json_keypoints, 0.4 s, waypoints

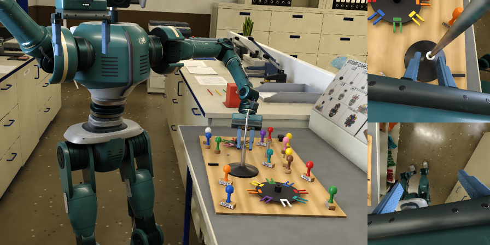R 389 -269 480, 0 0 -100, 0 -100 0, 110. L 364 363 102, 43 -43 -79, -71 -71 0, 32. Base. Camera 1334 -678 621, -75 58 -30, 60 80 5
{"right": {"points": [388.9, -269.2, 599.6, 388.8, -204.1, 479.6, 388.8, -334.1, 479.5]}, "left": {"points": [311.9, 415.2, 197.6, 345.3, 345.1, 102.5, 381.9, 381.7, 102.4]}, "base": [0.0, 0.0, 0.000]}

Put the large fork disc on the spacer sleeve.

{"right": {"points": [388.5, -269.2, 599.7, 388.4, -204.1, 479.7, 388.4, -334.1, 479.7]}, "left": {"points": [325.2, 450.0, 213.0, 347.6, 375.8, 117.2, 391.7, 410.3, 117.1]}, "base": [-0.1, 0.0, 0.000]}
